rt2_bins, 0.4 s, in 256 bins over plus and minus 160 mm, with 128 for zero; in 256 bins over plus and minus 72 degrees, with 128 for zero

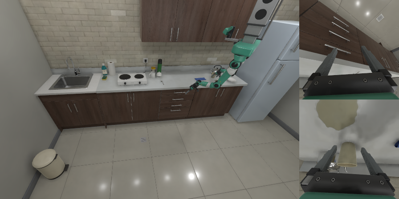R 303 -546 946, 39 -44 -81, 75 66 0, 80. L 428 200 912, 48 0 -88, 0 100 0, 80. Base. Camera -165 1784 1983, 51 -60 -61, -75 -66 4

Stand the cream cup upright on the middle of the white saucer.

0 147 104 120 128 128 128 0 128 128 128 128 128 128 0 128 128 128
